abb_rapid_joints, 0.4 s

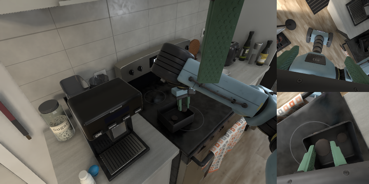R joints 116 8 113 116 66 63 -47, 213 -519 128, -9 16 -98, 89 47 -1, 35. L joints 159 -1 -111 55 -22 115 -122, 291 -6 602, 0 0 -100, 0 -100 0, 110. Torso joints 379. Camera 342 71 679, 15 -78 -60, -99 -12 -8
T_ROB_R: MoveAbsJ [116.0,7.8,112.6,115.9,65.6,63.2,-46.9], vmax, fine, tool0;
T_ROB_R: g_MoveTo 35.4;
T_ROB_L: MoveAbsJ [158.9,-0.7,-111.1,54.6,-21.5,115.1,-122.0], vmax, fine, tool0;
T_ROB_L: g_MoveTo 110.0;
Set_torso [379.2];

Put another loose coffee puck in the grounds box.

T_ROB_R: MoveAbsJ [114.7,9.4,114.9,115.5,67.1,60.5,-49.9], vmax, fine, tool0;
T_ROB_R: g_MoveTo 32.0;
